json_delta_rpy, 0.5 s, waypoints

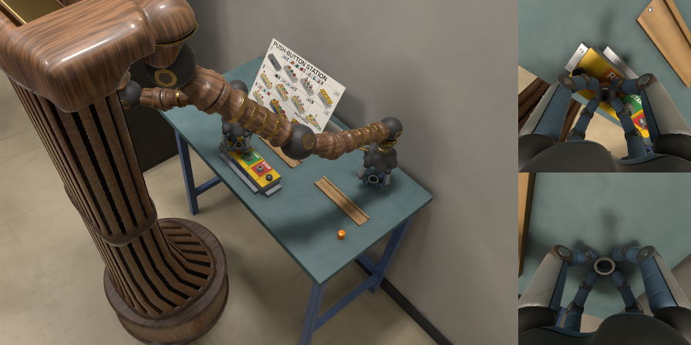R 717 -559 18, 0 0 -100, 94 -34 0, 46, tips 0 -32 179, 33 0 179, 0 33 179, -33 0 179. L 407 -106 77, 0 0 -100, 99 -15 0, 38, tips 0 29 178, 29 1 178, -1 -29 179, -29 1 179. Base. Camera -389 -1063 1458, 43 45 -78, 73 -68 1

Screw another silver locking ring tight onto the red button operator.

{"right": {"position": {"x": -0.6, "y": -0.2, "z": -0.6}, "rotation": {"roll": -0.2, "pitch": -0.2, "yaw": 0.5}, "grip": 0.11, "thumb": {"thumb_x": 0.0, "thumb_y": 4.3, "thumb_z": -0.9}, "index": {"index_x": -5.0, "index_y": 0.0, "index_z": 0.2}, "middle": {"middle_x": 0.1, "middle_y": -2.8, "middle_z": 0.1}, "ring": {"ring_x": 9.3, "ring_y": 0.0, "ring_z": 0.1}}, "left": {"position": {"x": 5.9, "y": 32.3, "z": 25.4}, "rotation": {"roll": 0.1, "pitch": 0.0, "yaw": 14.5}, "grip": 0.26, "thumb": {"thumb_x": 0.0, "thumb_y": 6.8, "thumb_z": 0.0}, "index": {"index_x": 6.6, "index_y": 0.5, "index_z": -0.1}, "middle": {"middle_x": 0.1, "middle_y": -6.3, "middle_z": 0.0}, "ring": {"ring_x": -6.8, "ring_y": -1.4, "ring_z": 0.2}}, "base": {"forward": 0.0, "left": -0.1, "turn_left": 0.0}}
